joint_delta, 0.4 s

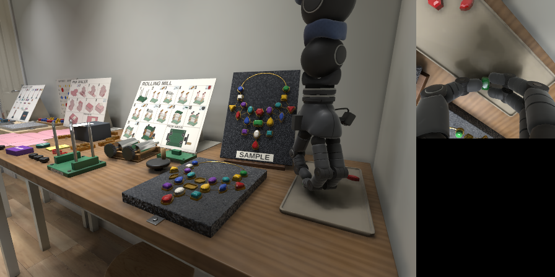R joints -6 95 -109 95 25 0 -66, -120 -845 21, 0 0 -100, -91 42 0, 10, tips 0 -17 158, 15 15 160, -15 15 160. Torso joints 946. Base. Camera -388 -424 228, 84 -50 -23, -51 -86 -1

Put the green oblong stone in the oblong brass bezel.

R547542498608455441563490t500506497i500496497m500495498
